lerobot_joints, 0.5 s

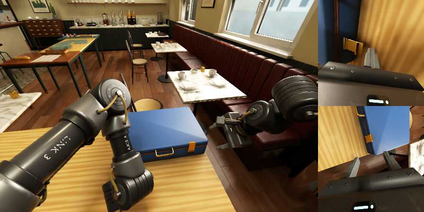R joints 110 45 -105 128 -59 -11 -115, 516 -196 221, 41 31 -86, 86 20 48, 70. L joints 97 -11 -142 135 -78 -53 -17, 418 128 38, 57 -4 -82, -81 -18 -56, 0. Torso joints 705. Base. Head 4 36. Camera 137 6 637, 81 6 -59, 7 -100 0
{"right_j1.pos": 109.8, "right_j2.pos": 45.3, "right_j3.pos": -104.7, "right_j4.pos": 127.8, "right_j5.pos": -59.3, "right_j6.pos": -11.2, "right_j7.pos": -114.7, "right_grip.pos": 64, "left_j1.pos": 96.6, "left_j2.pos": -11.0, "left_j3.pos": -141.6, "left_j4.pos": 135.1, "left_j5.pos": -77.7, "left_j6.pos": -52.9, "left_j7.pos": -16.6, "left_grip.pos": 0, "t1.pos": 705.0, "forward.pos": 0.0, "left.pos": 0.0, "turn_left.pos": 0.0, "pan.pos": 4.0, "tilt.pos": 35.9}

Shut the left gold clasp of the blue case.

{"right_j1.pos": 110.4, "right_j2.pos": 45.1, "right_j3.pos": -104.5, "right_j4.pos": 127.4, "right_j5.pos": -59.9, "right_j6.pos": -10.1, "right_j7.pos": -114.4, "right_grip.pos": 64, "left_j1.pos": 96.5, "left_j2.pos": -10.8, "left_j3.pos": -141.5, "left_j4.pos": 134.9, "left_j5.pos": -77.6, "left_j6.pos": -52.9, "left_j7.pos": -16.9, "left_grip.pos": 0, "t1.pos": 705.0, "forward.pos": 0.1, "left.pos": 0.0, "turn_left.pos": 0.0, "pan.pos": 3.9, "tilt.pos": 36.1}
